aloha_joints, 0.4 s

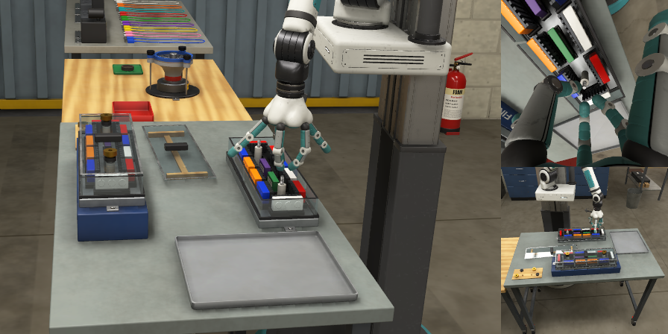R joints -60 37 115 -2 27 -38, 299 412 970, 2 0 -100, -18 98 0, 26, tips 0 -21 146, 112 -36 130, 12 17 147, -12 17 147, -108 -35 134. Torso joints 836. Base. Camera 567 2098 1583, -11 -93 -35, -99 10 5
[-1.053, 0.650, 1.999, -0.036, 0.478, -0.662, 0.16, 0.000, -0.021, 0.146, 0.112, -0.036, 0.130, 0.012, 0.017, 0.147, -0.012, 0.017, 0.147, -0.108, -0.035, 0.134, 0.836, 0.000, 0.000, 0.000]

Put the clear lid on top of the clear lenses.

[-1.053, 0.650, 1.999, -0.036, 0.479, -0.662, 0.20, 0.000, -0.026, 0.149, 0.111, -0.036, 0.131, 0.015, 0.021, 0.148, -0.015, 0.021, 0.148, -0.111, -0.036, 0.131, 0.836, 0.000, 0.000, 0.000]
